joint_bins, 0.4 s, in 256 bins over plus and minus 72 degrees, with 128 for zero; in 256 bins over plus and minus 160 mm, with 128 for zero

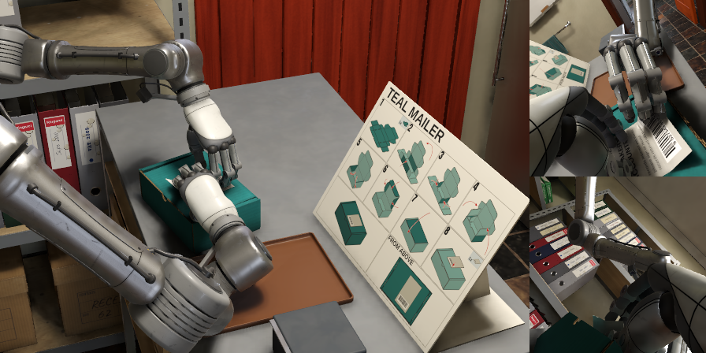R joints 28 43 -69 80 13 52 14, 560 -78 956, 39 83 -40, -13 47 87, 7, tips 16 37 134, 26 61 135, 7 59 135, -11 56 130. L joints 52 18 -52 81 74 -66 -38, 624 -65 946, 0 -1 -100, 6 100 -1, 23, tips 15 -32 134, 25 -71 136, 6 -72 135, -12 -73 131. Torso joints 875. Base. Camera -218 -1164 1864, 56 62 -55, 74 -67 0

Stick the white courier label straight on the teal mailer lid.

128 128 128 128 128 128 128 47 127 126 128 128 129 128 128 129 128 128 131 129 128 128 128 128 128 128 128 74 128 130 128 128 126 128 128 128 128 128 128 128 128 128 128 128
